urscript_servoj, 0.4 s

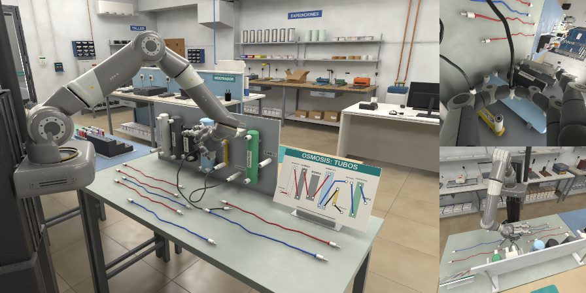R joints -12 51 -12 92 -85 -89 50, 605 256 229, -17 81 -56, -35 48 80, 6, tips 0 -17 158, 30 95 176, 0 12 161, -30 94 176. Torso joints 927. Base. Camera 232 -1011 670, 33 89 -31, 94 -35 -1
servoj([-0.2110, 0.8862, -0.2159, 1.6111, -1.4777, -1.5537, 0.8677])
rq_move(245)
set_thumb([0.000, -0.017, 0.158])
set_index([0.030, 0.095, 0.176])
set_middle([0.000, 0.012, 0.161])
set_ring([-0.030, 0.094, 0.176])
set_torso([0.927])
set_base([0.000, 0.000, 0.0000])

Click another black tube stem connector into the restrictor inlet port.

servoj([-0.1439, 0.9858, -0.1706, 1.4620, -1.4239, -1.5737, 0.9728])
rq_move(255)
set_thumb([0.000, 0.005, 0.143])
set_middle([0.000, -0.023, 0.133])
set_base([0.000, 0.000, 0.0002])
